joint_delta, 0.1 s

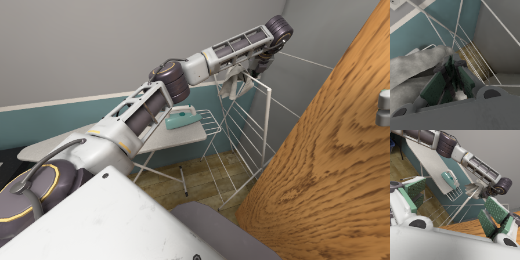R joints 19 134 16 131 15 39 -83, 389 -77 1427, 31 84 -45, 91 -13 39, 112. L joints 97 17 -76 55 -123 94 65, 809 180 1238, 44 28 -85, 53 -85 0, 2. Torso joints 403. Camera 96 45 1494, 61 41 -68, 55 -84 0

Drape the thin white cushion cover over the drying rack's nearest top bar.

L500500500500500500500498
